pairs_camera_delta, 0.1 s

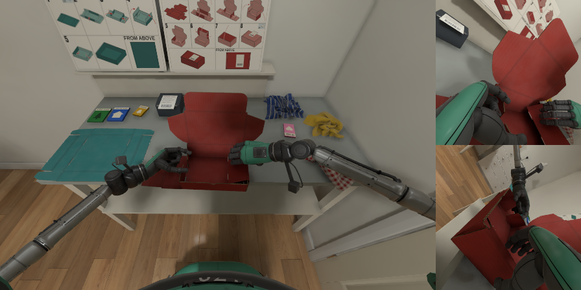R 92 62 612, -18 24 96, -98 -8 -16, 55, tips 15 12 124, 22 82 126, 4 82 126, -13 82 121, -28 84 109. L -114 59 597, 98 16 12, -4 75 -66, 41, tips 21 -8 125, 18 -84 127, 6 -44 72, -10 -41 64, -21 -39 58. Base. Head 0 45. Camera 1361, 0 -66 -75

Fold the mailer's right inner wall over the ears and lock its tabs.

R: position x=+0 y=+1 z=+4 rotation rx=-0.3 ry=+1.6 rz=-0.8 grip=-5 thumb thumb_x=+0 thumb_y=+4 thumb_z=+1 index index_x=-1 index_y=-1 index_z=+0 middle middle_x=+0 middle_y=-4 middle_z=+0 ring ring_x=+0 ring_y=-4 ring_z=+0 little little_x=+0 little_y=-4 little_z=+0 | L: position x=-1 y=+5 z=+6 rotation rx=-0.6 ry=-0.3 rz=+0.0 grip=+5 thumb thumb_x=-6 thumb_y=+2 thumb_z=-1 index index_x=-3 index_y=-5 index_z=-1 middle middle_x=+0 middle_y=+0 middle_z=-1 ring ring_x=+0 ring_y=+0 ring_z=+0 little little_x=+0 little_y=+0 little_z=+0 | base forward=+0 left=+0 turn_left=+0.0
